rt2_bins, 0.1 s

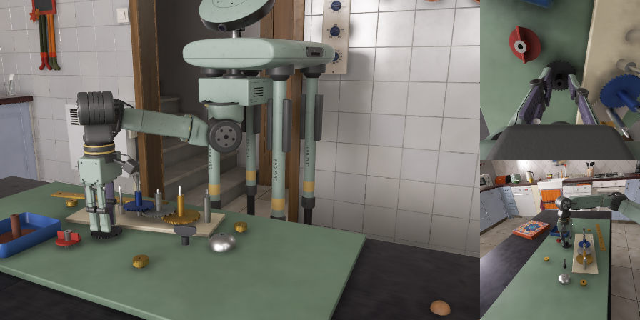R 741 74 54, 0 0 -100, -93 -36 0, 29. Base. Camera 1258 811 395, -79 -57 -24, -58 81 0

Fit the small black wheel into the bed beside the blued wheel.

0 128 128 128 128 128 128 255 128 128 128
